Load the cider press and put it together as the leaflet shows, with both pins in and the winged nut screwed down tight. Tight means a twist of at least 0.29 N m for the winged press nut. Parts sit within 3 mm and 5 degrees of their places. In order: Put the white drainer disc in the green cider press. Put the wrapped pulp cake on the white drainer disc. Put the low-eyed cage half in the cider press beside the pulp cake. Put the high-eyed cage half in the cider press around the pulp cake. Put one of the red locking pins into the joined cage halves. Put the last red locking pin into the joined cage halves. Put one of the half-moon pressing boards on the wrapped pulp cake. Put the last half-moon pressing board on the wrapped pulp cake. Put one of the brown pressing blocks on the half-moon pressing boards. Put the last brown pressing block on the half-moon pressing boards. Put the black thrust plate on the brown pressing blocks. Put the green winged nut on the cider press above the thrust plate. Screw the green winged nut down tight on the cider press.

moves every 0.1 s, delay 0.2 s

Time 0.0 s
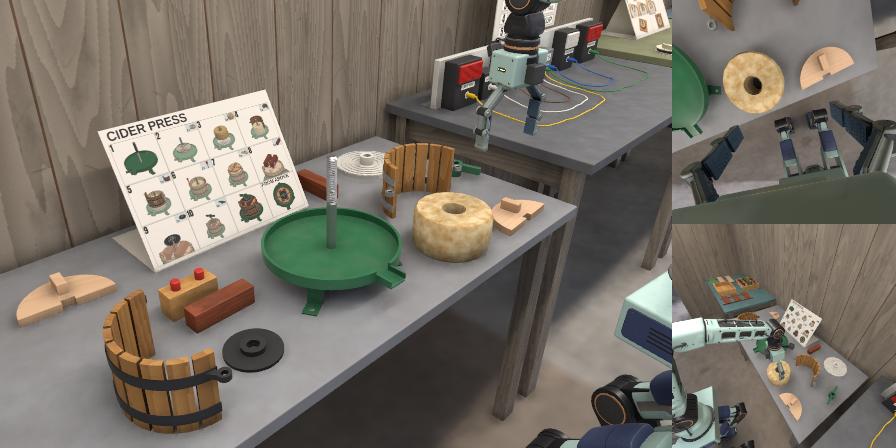C529 R588607527500600499581500559138e645513465

hold
R500498500
R500493500e500493500
R500485500e500484500
R500479500e500479500
R500475500e501479499
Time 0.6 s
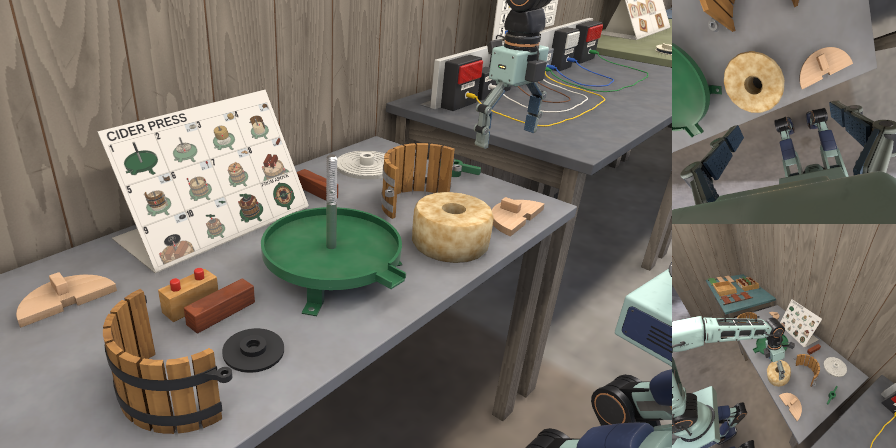C529 R588604527500600499581500559138e645512464

R500475500e501480499
R500477500e500480500
R500480500e500480500
R500481500e500480500
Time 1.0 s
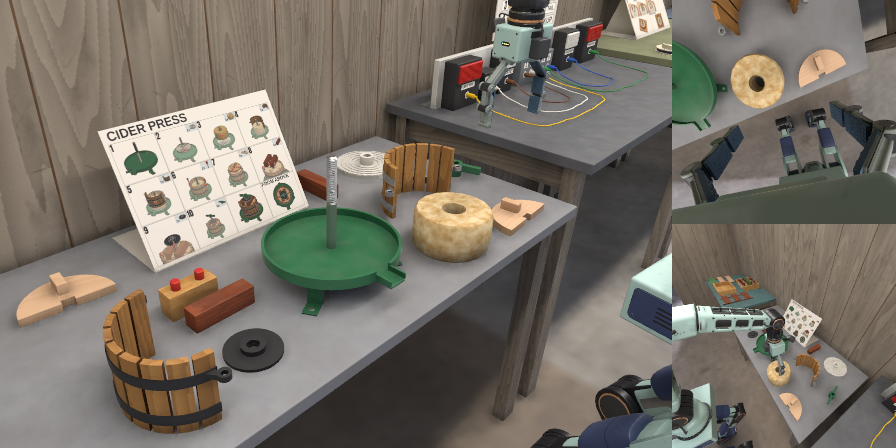C529 R588594527500600499581500559138e645503464

R500481500e500480500
R500481500e500480500
R500481500e500480500
R500482500e500480500
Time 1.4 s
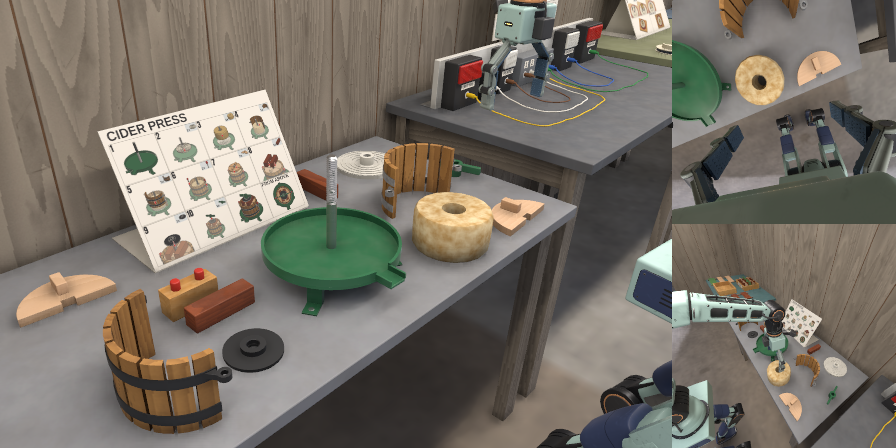C529 R588585527500600499581500559138e645495464

R500481500e500479500
R500484500e499480501
R500490500e499485501
hold
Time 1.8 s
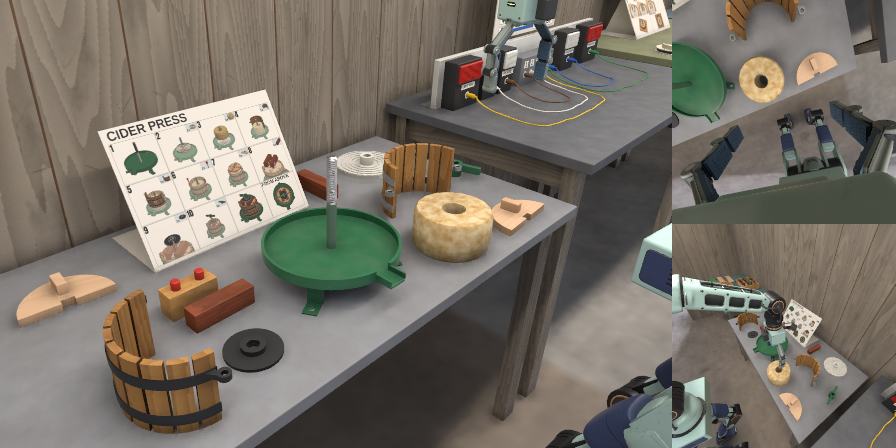C529 R588577527500600500581500559138e645486464

R500500500
hold
hold
hold
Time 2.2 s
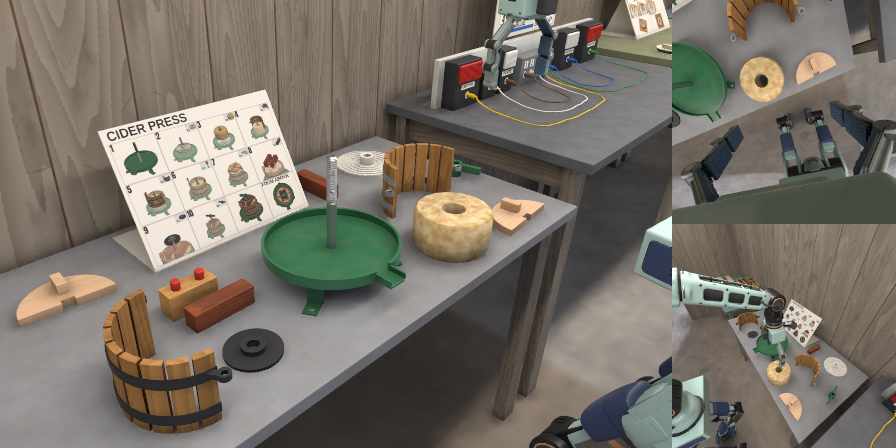C529 R588576527500600499581500559138e644482465

B501501500
B502504501
B505509503
B508514505
B511518506
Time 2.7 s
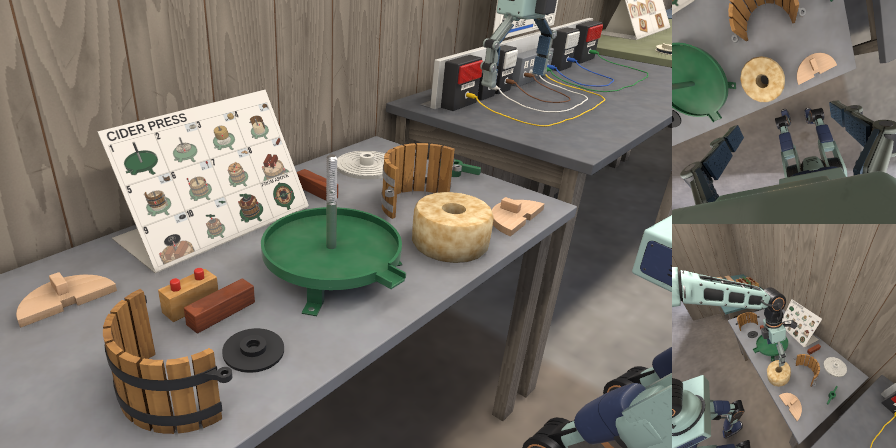C529 R587575527500600499581500559138e644482464

B514522507
B516527509
B518530510
B519532511
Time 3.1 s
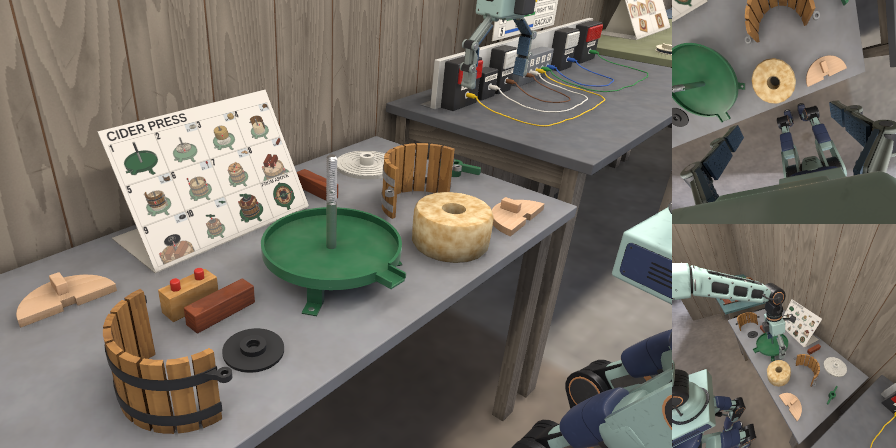C529 R575575524500600499580500560138e635482463

B520534511
B521536512
B523538513
B522537512
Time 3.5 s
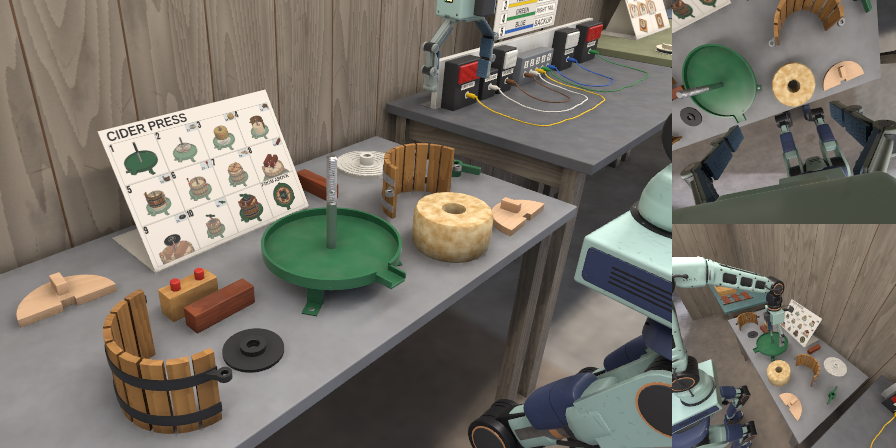C529 R556575520500600499578500563138e618482461

B522536512
B521536512
B521535512
B519532511
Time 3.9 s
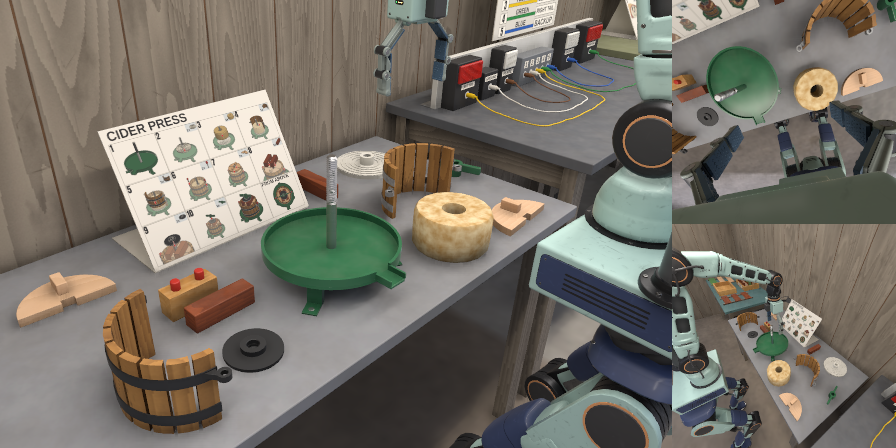C529 R534575514500600500575500566138e598482457

B517528509
B515526508
B513522507
B511517506
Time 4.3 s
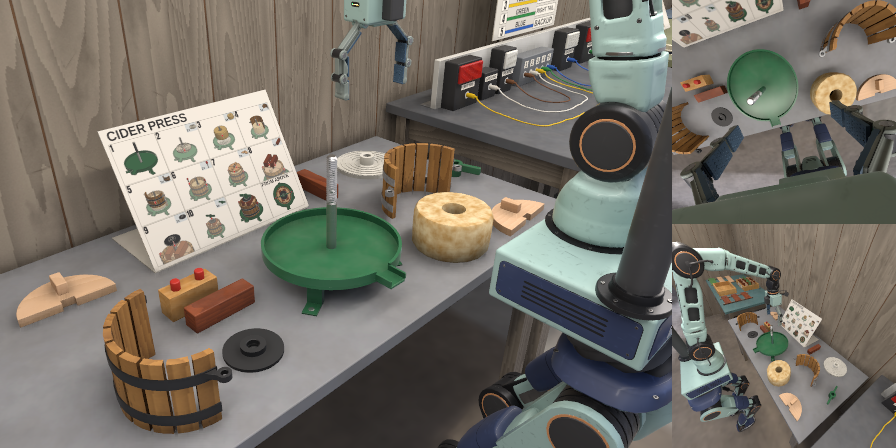C529 R516575508501600500573500568138e581482453

B508513505
B505509503
hold
hold
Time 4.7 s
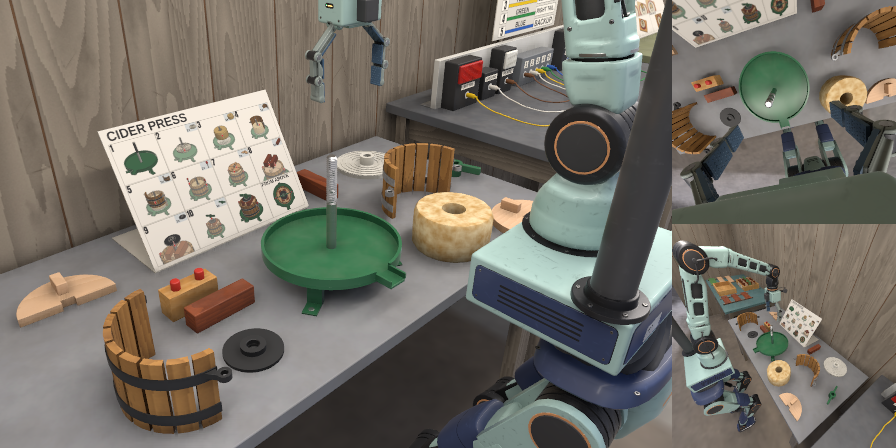C529 R506576505501600500572500569138e572482451

hold
hold
hold
R501497508501501501460
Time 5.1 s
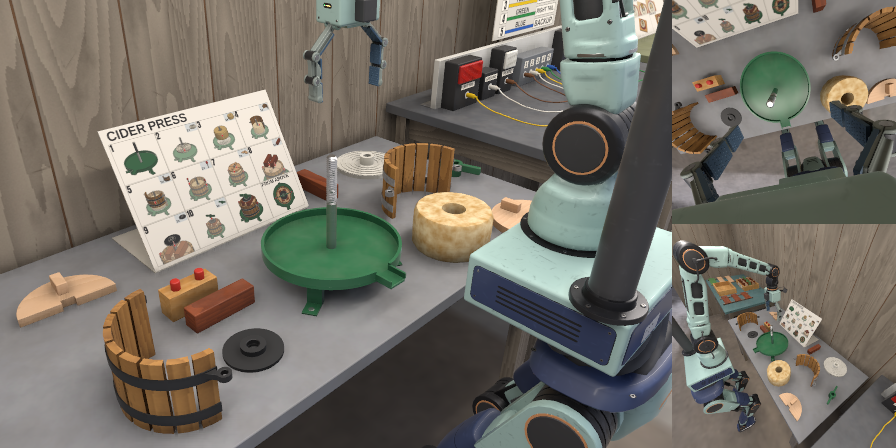C529 R506575504501600500572500569138e571482451

R502495519502503502460
R504501532503506503460
R505510543505508504460
R507517552506509505460
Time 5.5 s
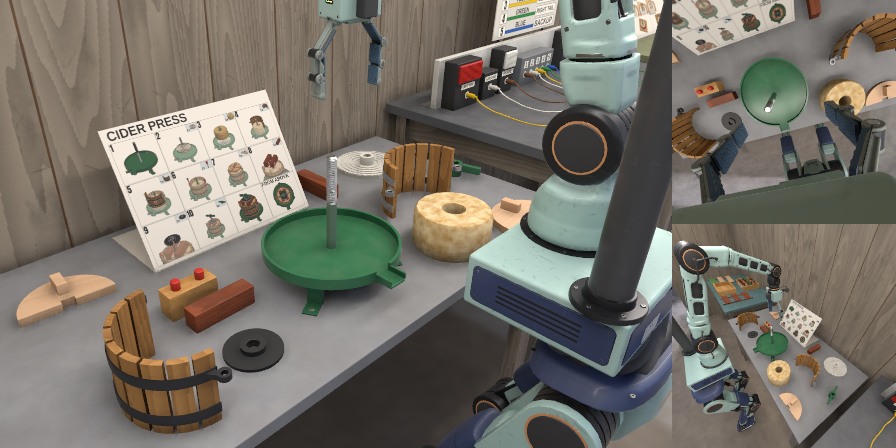C529 R507574510499600502574500567121e571482451

R507521556507510506469
R507523558508510506500
R507524557509510505500
R508526556509510505500
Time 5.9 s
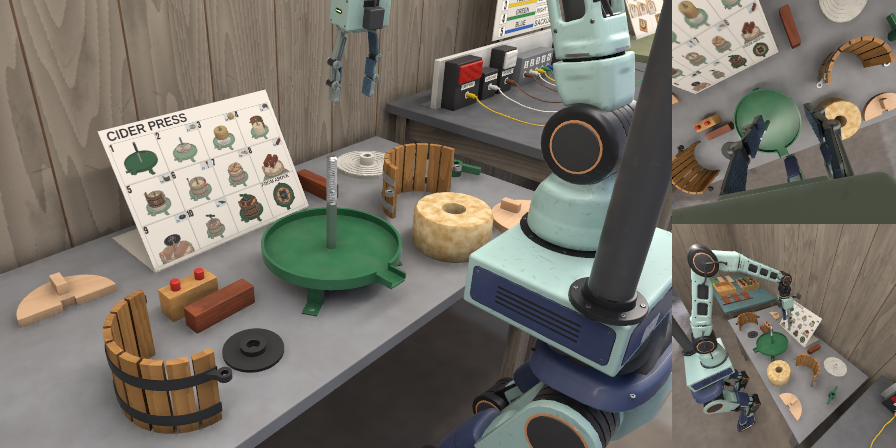C529 R510582533492599511583501556069e568484458

R507527556509510505500
R508528557509510504500
R507528556509510504500
R507529556509510504500
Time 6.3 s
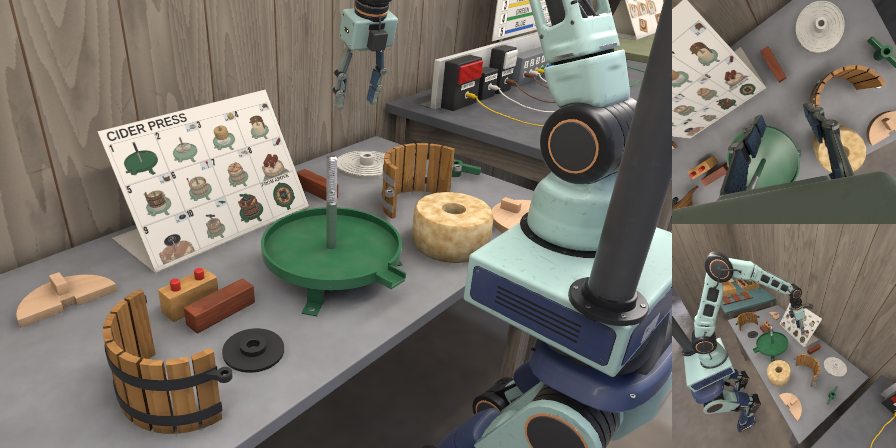C529 R513594557488596524590500543069e563489469

R507530555509510504500
R507530555509510503500
R507531555509510503500
R507532554509509502500
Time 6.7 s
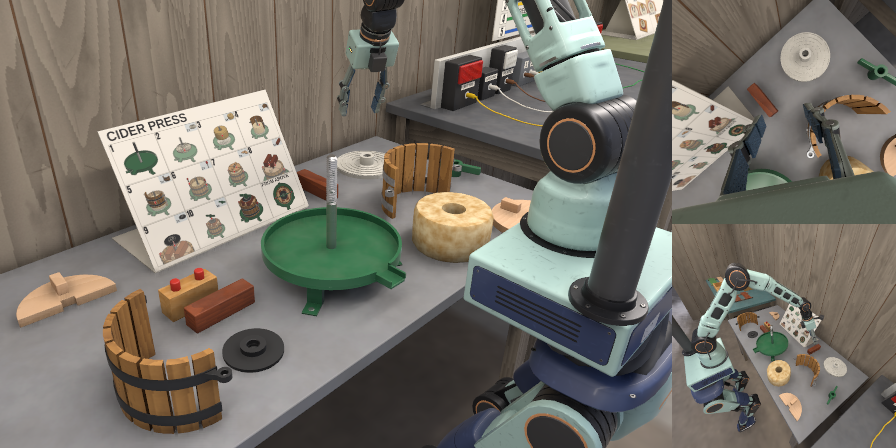C529 R516606581488592537596500529069e557499483

R508534554510509502500
R507535553510509502500
R507536551509509502500
R507537549509509501500
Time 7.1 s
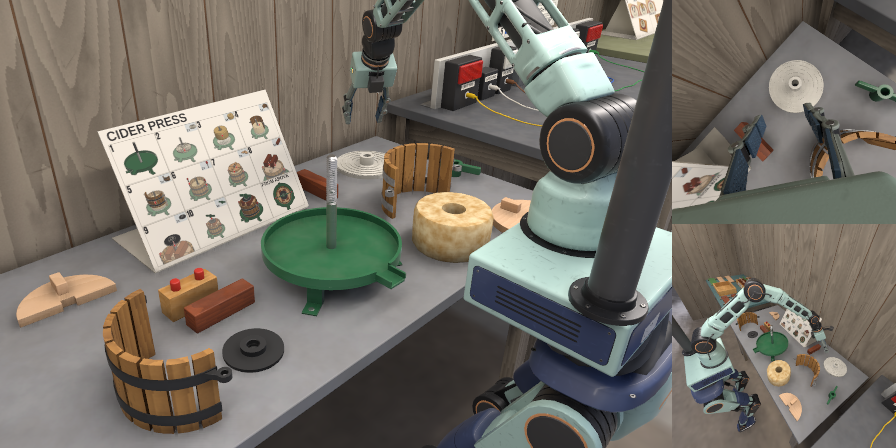C529 R521623608493586551599500514069e549519499

R507538547509509501500
R504537538507507501500
R503533528506505500500
R502525517
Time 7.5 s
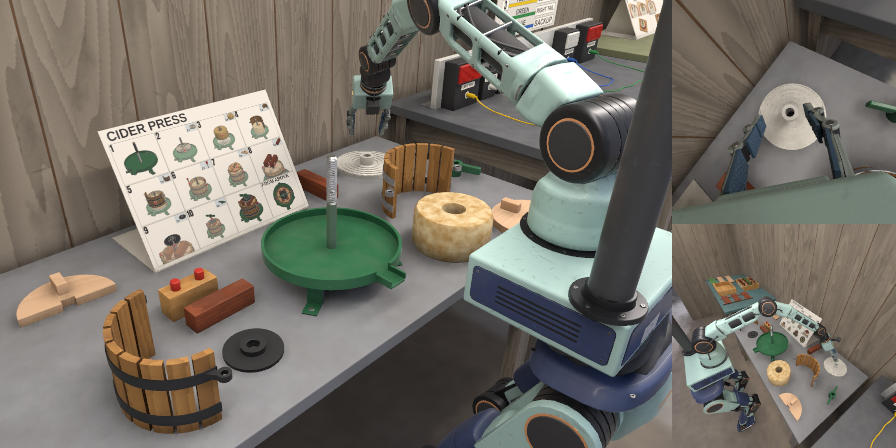C529 R524637625499581559600500502069e545536507

R500517508503501500500
R500508503
R499504500
hold
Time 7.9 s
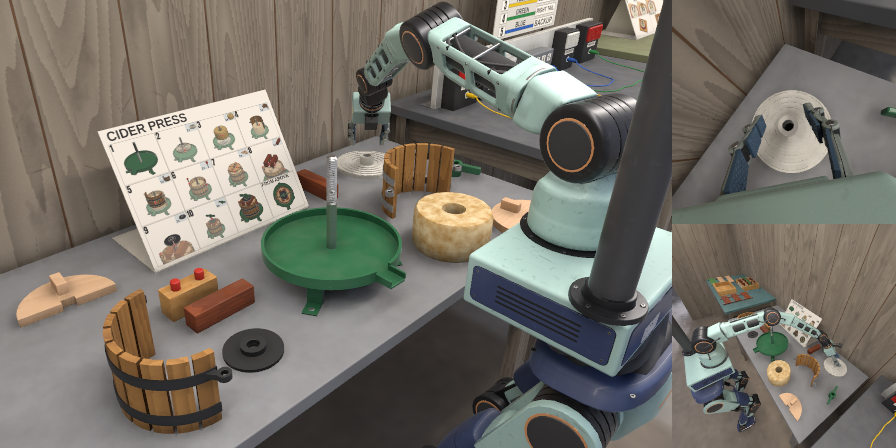C529 R525647632501578563600500498069e543552512

hold
hold
R500508498
R500517496
R500522497
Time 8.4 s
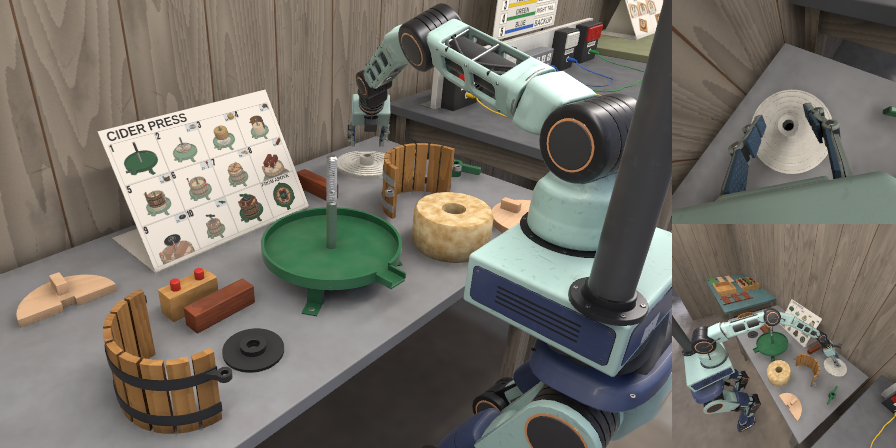C529 R525647632501577563600500499069e542552512

R500520499
R500515500
R500511500
R500505500
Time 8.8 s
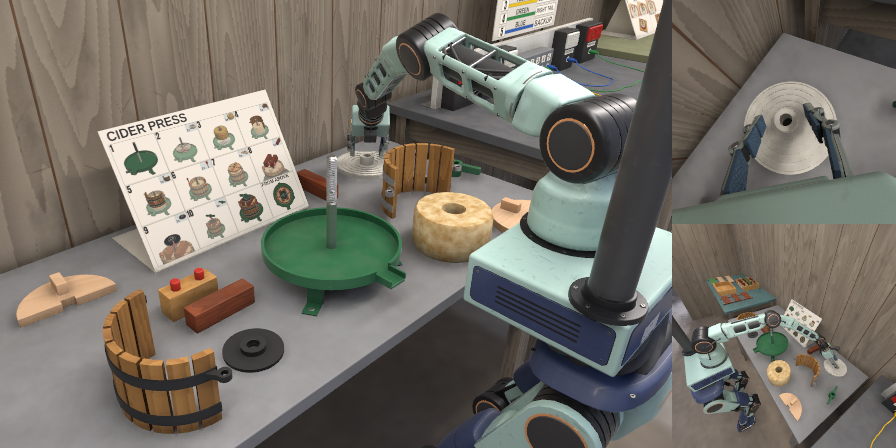C529 R525655631501577563600500499069e542557512

R500503500
hold
hold
hold
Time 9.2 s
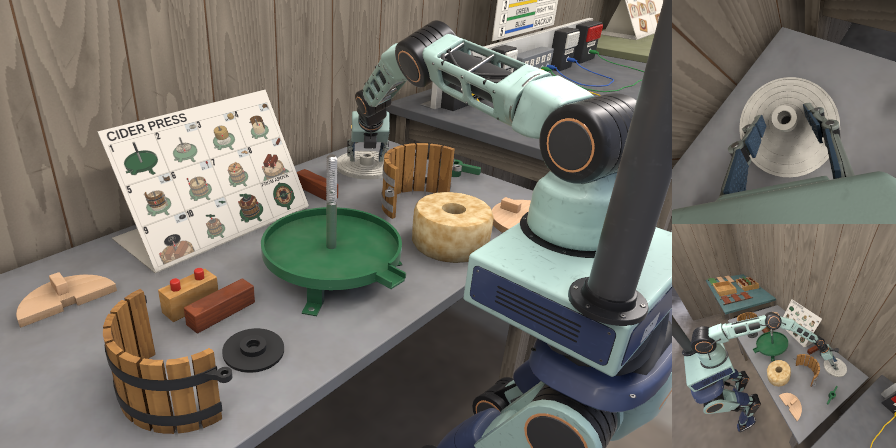C529 R525658631501577563600500499069e542560512

R500499500500500500460
R500500500500500500460
R500500500500500500460
R500500500500500500460
R500500500500500500460
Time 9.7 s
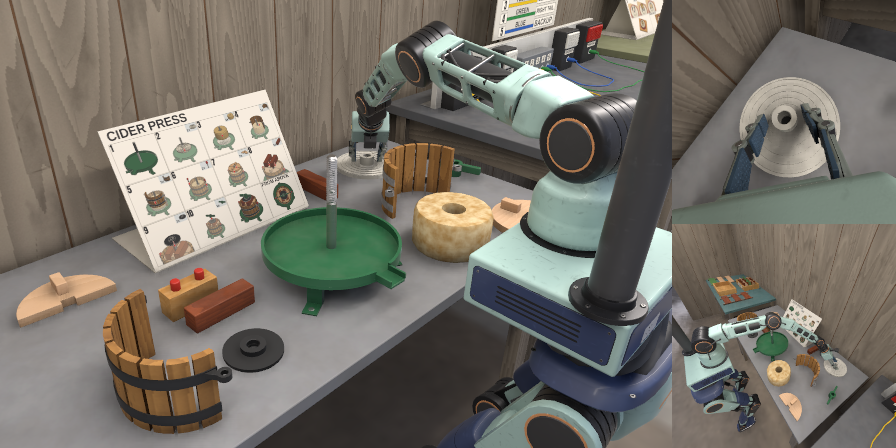C529 R525658631501577563600500499049e542560512

R500500500500500500462
hold
hold
R500494500
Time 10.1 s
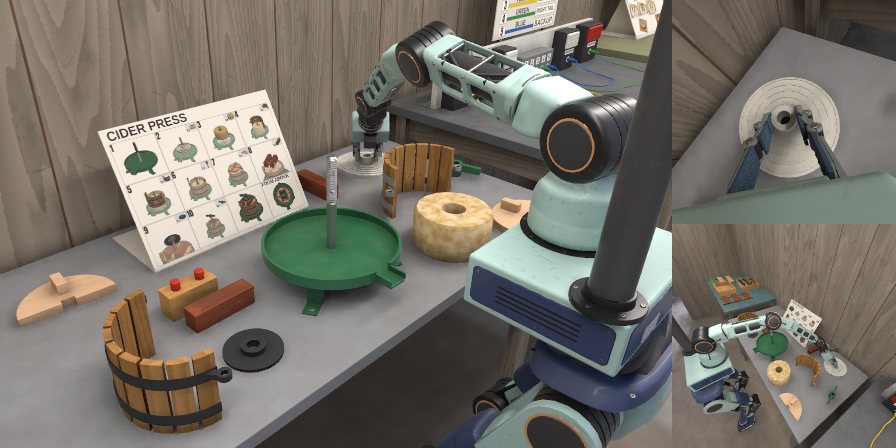C529 R525658631501577563600500499038e542560512

R500485499
R498470496
R498457490500501500500
R497449482
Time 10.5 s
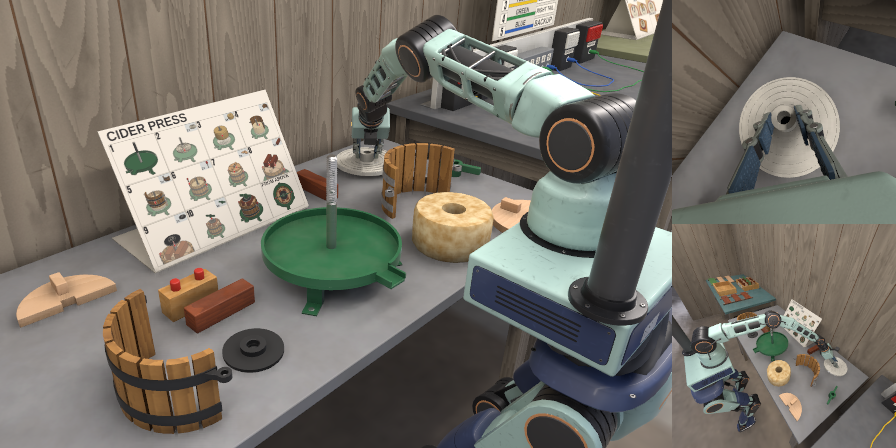C529 R525654631501577563600500498038e542557512

R495446474499502500500
R493448465499503499500
R493453458500503499500
R492457454500503500500
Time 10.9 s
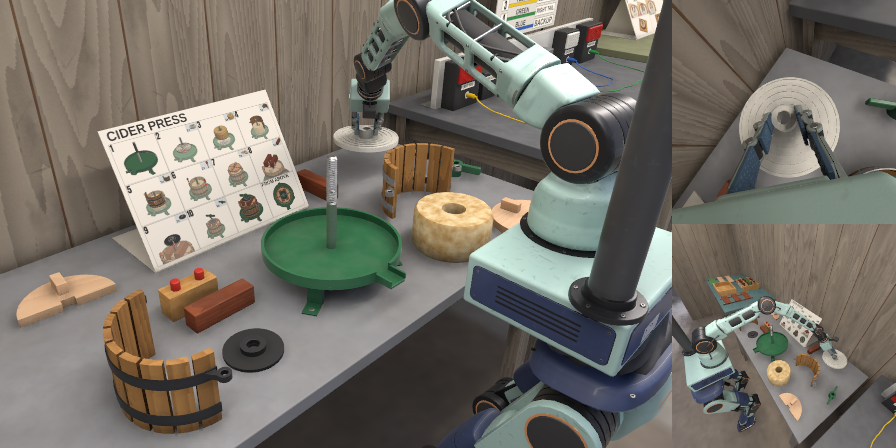C529 R523632622502577563600500497038e539538504

R492461450499503500500
R491465448499503499500
R490468446500504499500
R490470444500504499500
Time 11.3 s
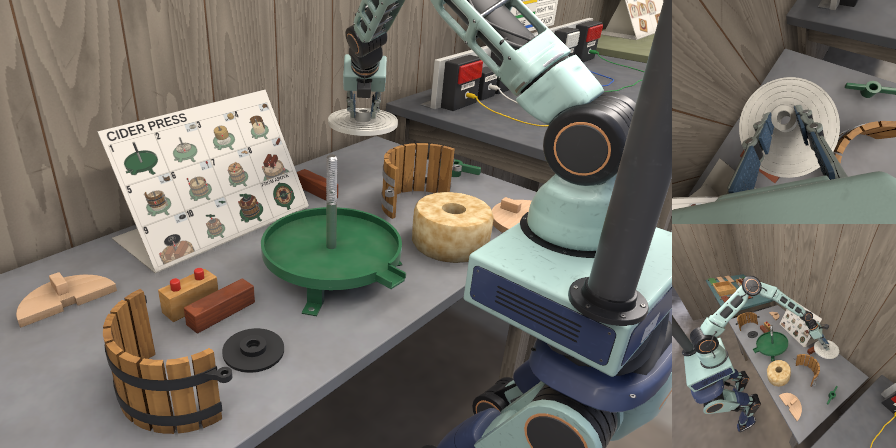C529 R519614601504577563600501493038e534517485

R490473443500504499500
R490476443499504499500
R489478442499504499500
R489479441500504499500
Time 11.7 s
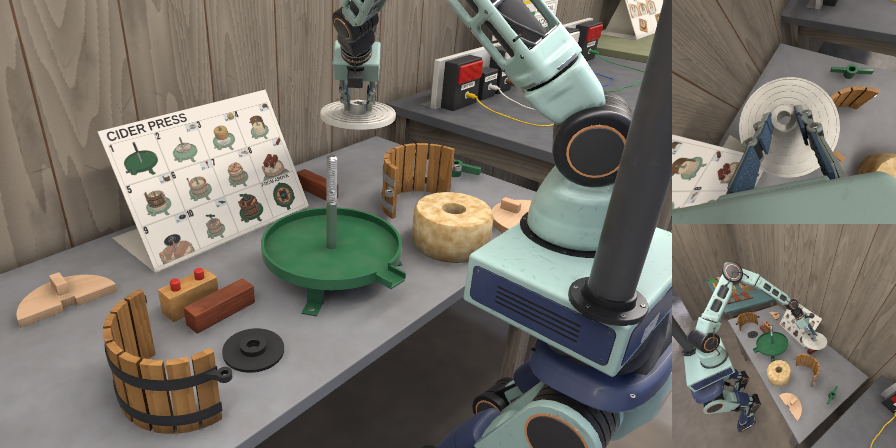C529 R514602577507577563599500488038e530505462

R489481439500504499500
R490483439500504499500
R490485440500504499500
R489487439500504499500
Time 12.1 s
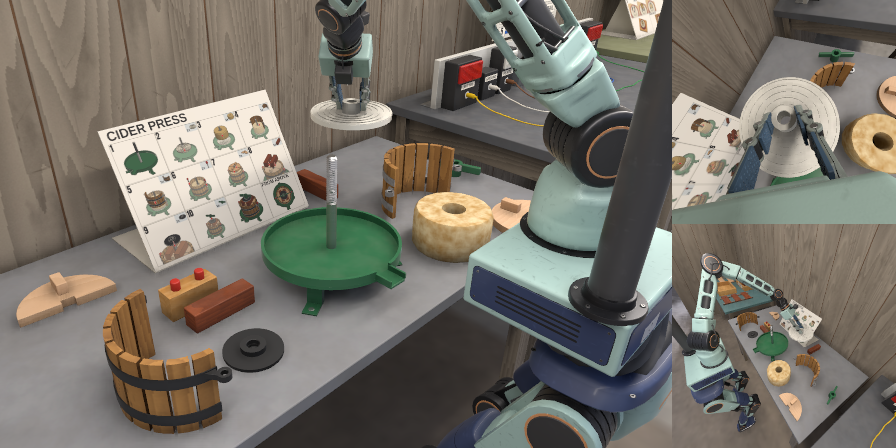C529 R510593551511577563599500483038e532499438

R488489439500504499500
R488490438500504500500
R489493439500505500500
R489497442500504499500
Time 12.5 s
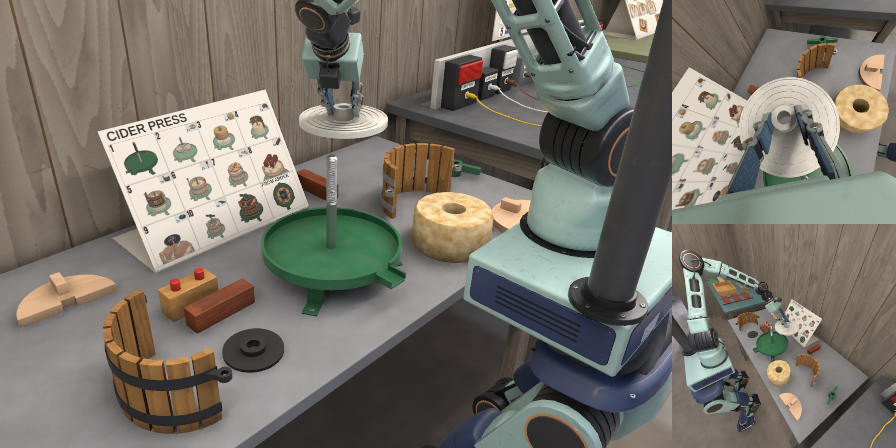C529 R505588525514577562598500478038e538497417

R491501450500503499500
R493505464500503499500
R496507479
R497507489
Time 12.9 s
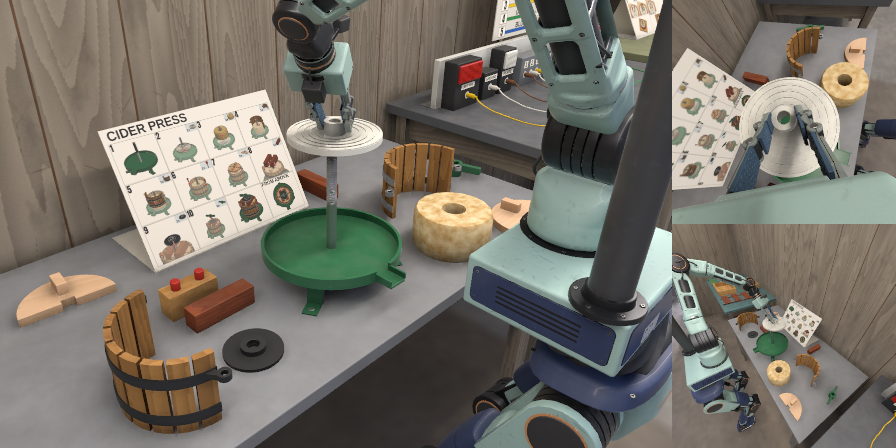C529 R500587502517577561596500473038e544498401

R500504496
R500501499
hold
hold
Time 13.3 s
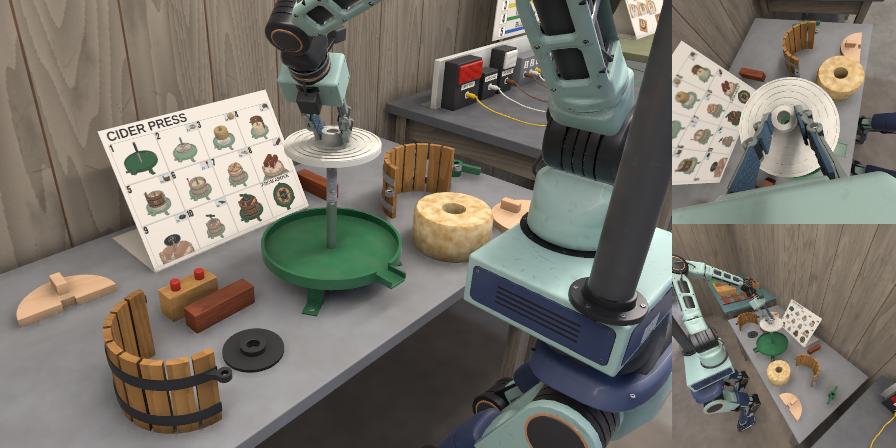C529 R500590497519577561596499472038e543500398

hold
R500500500
R500502500501500501500
R500504500
R499504499
R499504499
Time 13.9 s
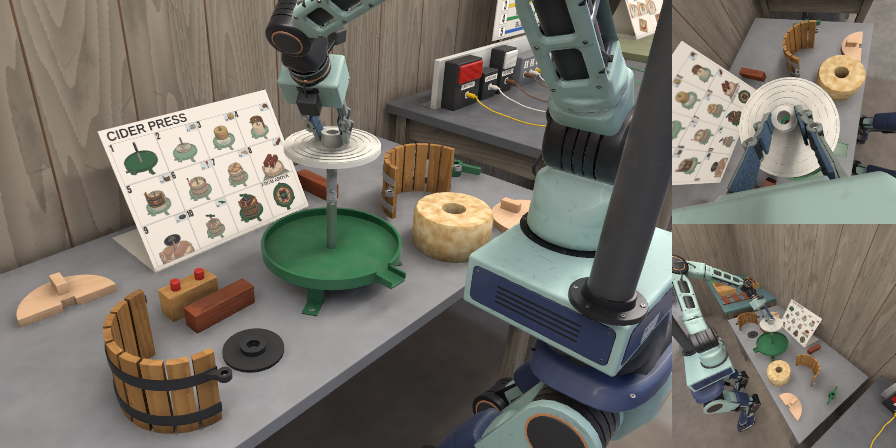C529 R500591498518577561596500472038e543500397

R499504499
R500504500500499500500
R500504500
R500504500
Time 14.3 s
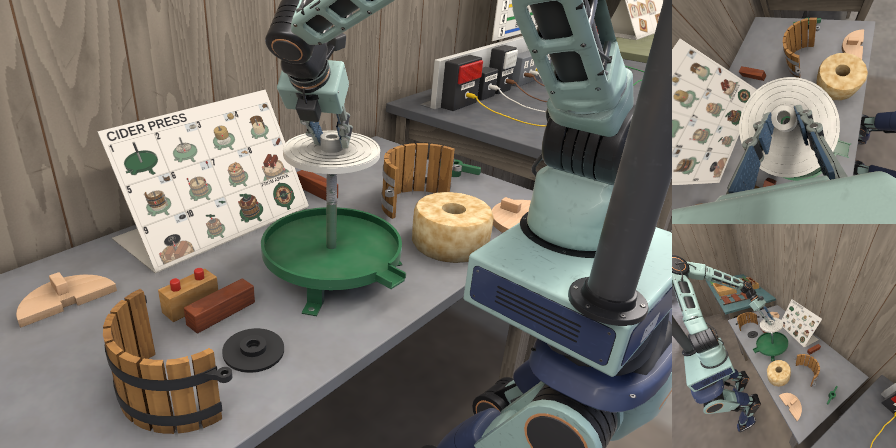C529 R499593497518577562596500472038e542501397

R500504500
R500504500
R500499500
hold
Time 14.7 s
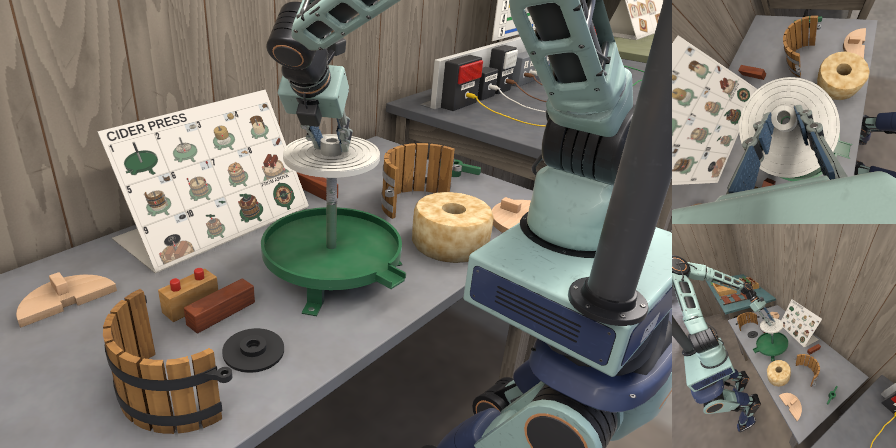C529 R499595497517577562596500473038e541502397

R500498500
hold
hold
hold
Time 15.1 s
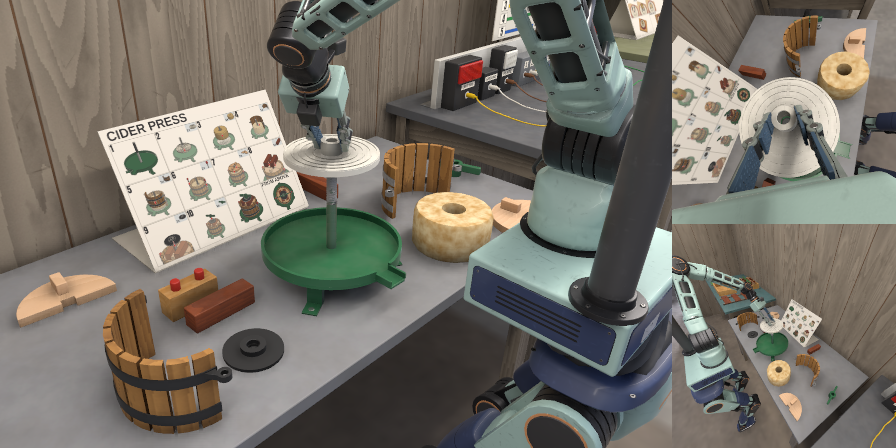C529 R499594497517577562596500473038e542502397

hold
R501500499
R501500498501500500500
R500501499
R500502499
R500503500
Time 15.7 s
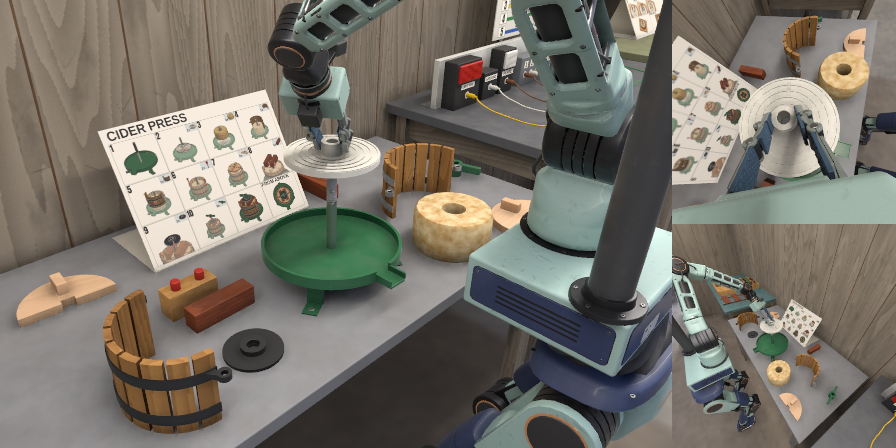C529 R499594497517576562596500473038e542502396

R500503500
R500504500
R500504500
R500502500
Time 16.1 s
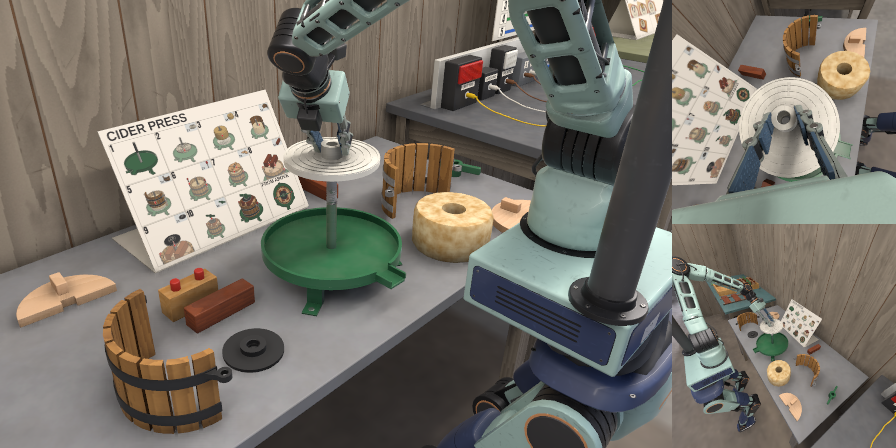C529 R499596497517576562596500473038e541503396

hold
hold
R500503500
R500513500
R500523500
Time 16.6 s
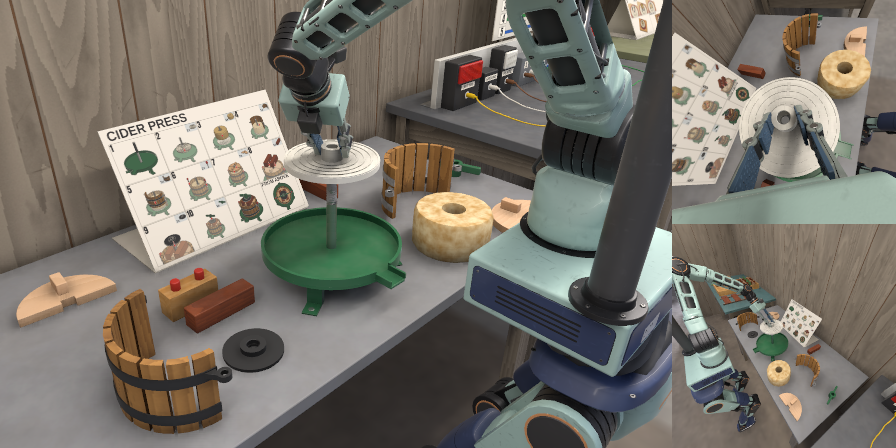C529 R499597497517576562596500473038e540503396

R500532500
R500537499
R500538499
R500538499
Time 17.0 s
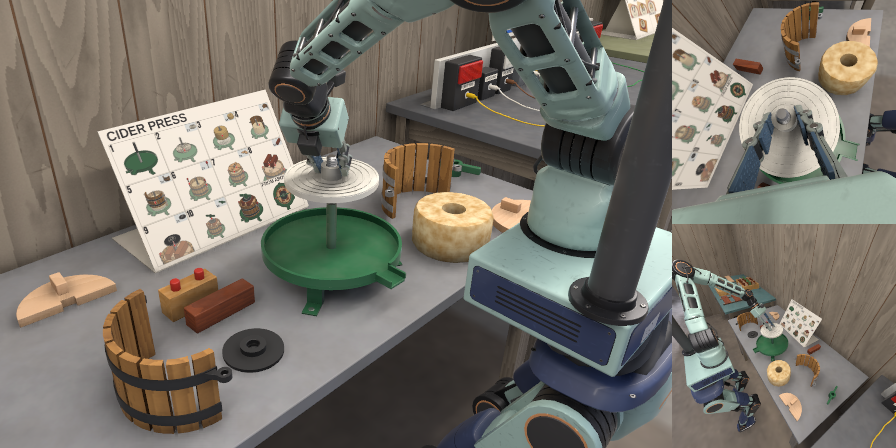C529 R499608497518576563596500472038e535508395

R500538500499500501500
R500537500
R500537499499500500500
R499535499
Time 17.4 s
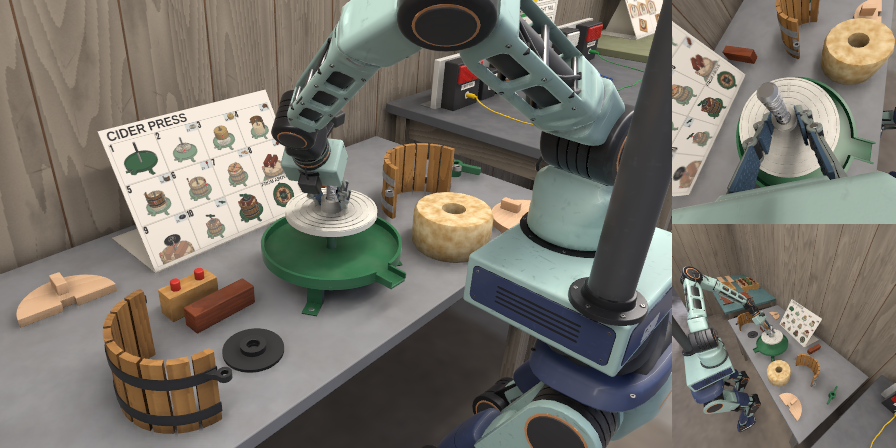C529 R499625497518576562596500472038e526517395

R499526500
R500519500500500500500
R500513499
R500509499
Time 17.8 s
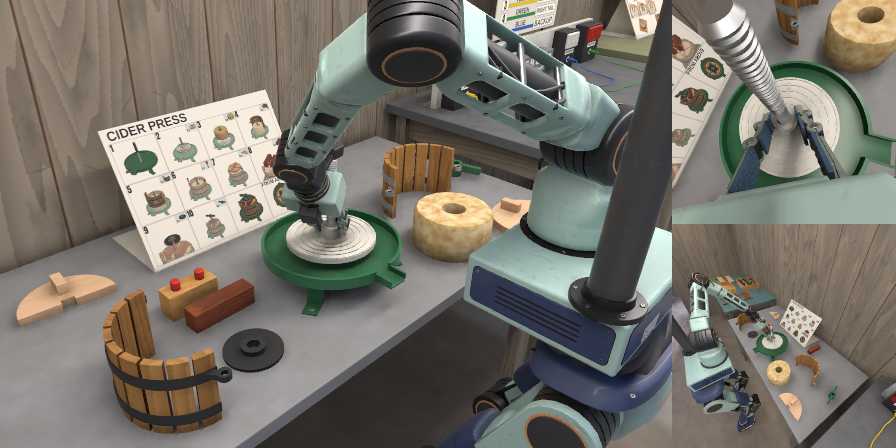C529 R499639497518576562596500472038e519526396

R500504500
R500501500
hold
hold
R500500500
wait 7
R500500500500500500540
R500500500500500500540
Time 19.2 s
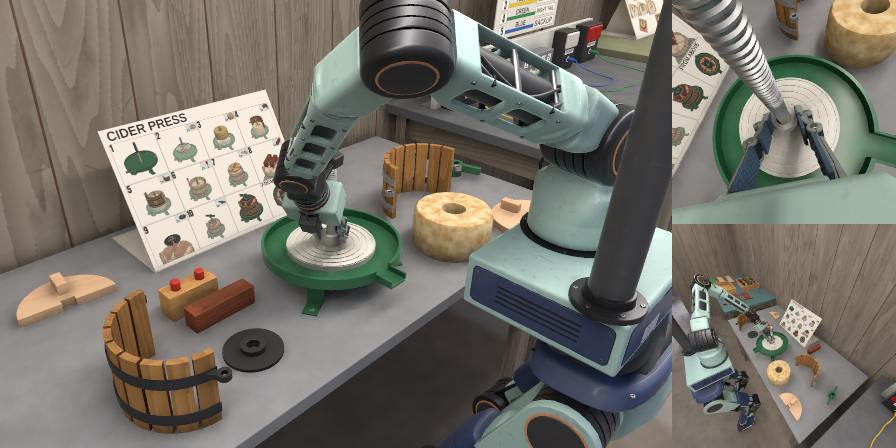C529 R499642497518576562596500472038e517529396

R500500500500500500540
R500500500500500500536
hold
hold
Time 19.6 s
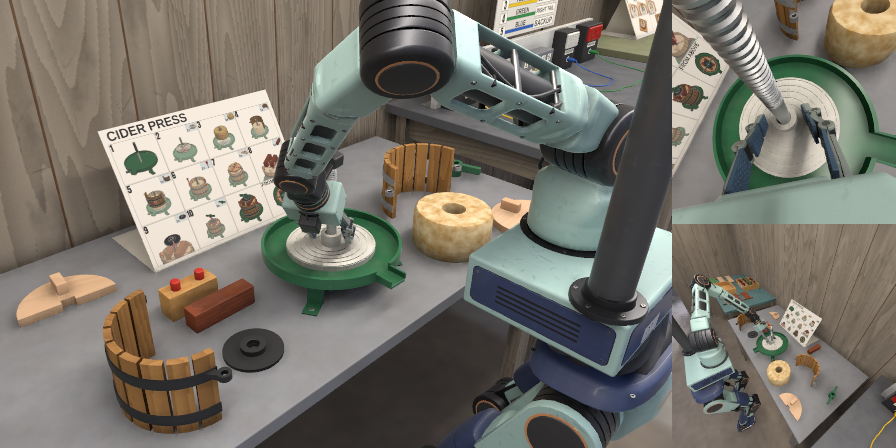C529 R499642497518576562596500472068e517529396

R500499500
R500491500
R500480500
R500464500
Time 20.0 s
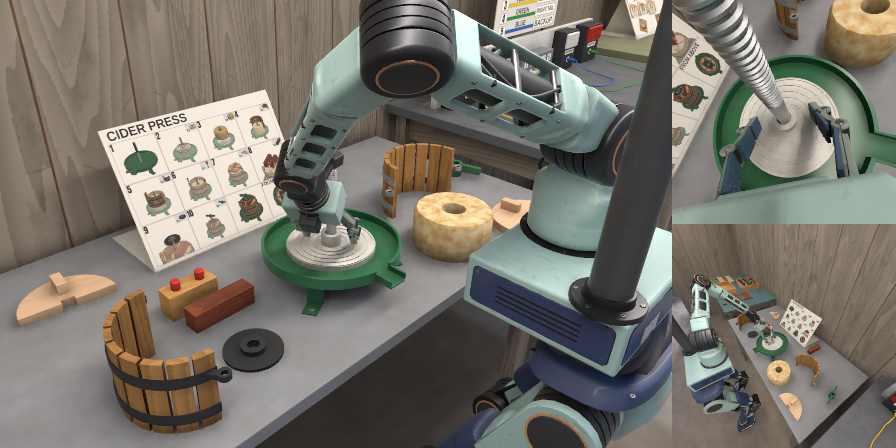C529 R499642497518576562596500472085e517529396

R501450501
R501440501499500500500
R502435502
R507434504498501500500
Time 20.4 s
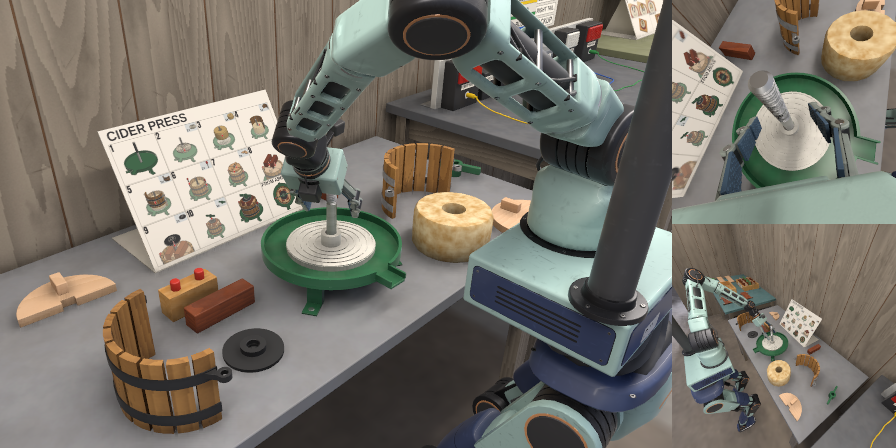C529 R499624497517577562596500472085e524519396

R511436507497501500500
R518450513494500501500
R525466518492500502500
R535488524488501502500
